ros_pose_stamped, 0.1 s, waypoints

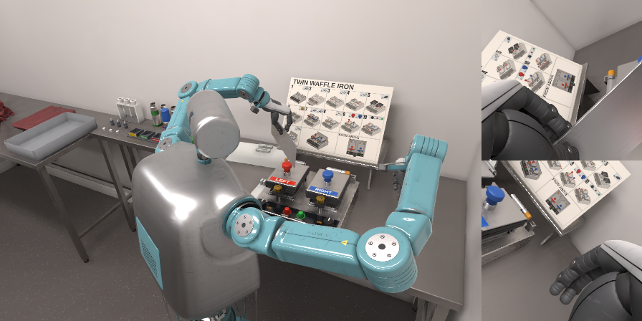R 494 -343 289, 0 0 -100, 77 64 0, 34, tips 15 22 125, 23 71 126, 6 71 125. L 474 137 301, 6 -2 -100, -91 40 -7, 0, tips 16 -42 123, 24 -53 125, 6 -52 125. Base. Camera -252 -741 909, 43 72 -54, 82 -56 -9
right_pose: {position: {x: 0.4938, y: -0.3431, z: 0.2892}, orientation: {x: 0.423, y: 0.906, z: 0.000, w: 0.002}}
right_gripper: {position: 0.0343}
right_thumb: {thumb_x: 0.0154, thumb_y: 0.0218, thumb_z: 0.1245}
right_index: {index_x: 0.0235, index_y: 0.0710, index_z: 0.1260}
right_middle: {middle_x: 0.0064, middle_y: 0.0713, middle_z: 0.1254}
left_pose: {position: {x: 0.4736, y: 0.1370, z: 0.3010}, orientation: {x: -0.547, y: 0.837, z: -0.027, w: 0.020}}
left_gripper: {position: 0.0000}
left_thumb: {thumb_x: 0.0156, thumb_y: -0.0418, thumb_z: 0.1235}
left_index: {index_x: 0.0236, index_y: -0.0527, index_z: 0.1249}
left_middle: {middle_x: 0.0063, middle_y: -0.0521, middle_z: 0.1251}
base: {forward: 0.0000, left: 0.0000, turn_left: 0.000}

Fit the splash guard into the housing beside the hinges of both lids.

right_pose: {position: {x: 0.4931, y: -0.3429, z: 0.2904}, orientation: {x: 0.422, y: 0.906, z: 0.000, w: 0.002}}
right_gripper: {position: 0.0352}
right_thumb: {thumb_x: 0.0155, thumb_y: 0.0217, thumb_z: 0.1245}
right_middle: {middle_x: 0.0064, middle_y: 0.0712, middle_z: 0.1254}
left_pose: {position: {x: 0.4858, y: 0.1285, z: 0.2992}, orientation: {x: -0.598, y: 0.801, z: -0.028, w: 0.021}}
left_thumb: {thumb_x: 0.0243, thumb_y: -0.0907, thumb_z: 0.0866}
left_index: {index_x: 0.0174, index_y: -0.0275, index_z: 0.1102}
left_middle: {middle_x: 0.0034, middle_y: -0.0252, middle_z: 0.1061}
base: {forward: 0.0000, left: -0.0002, turn_left: 0.000}
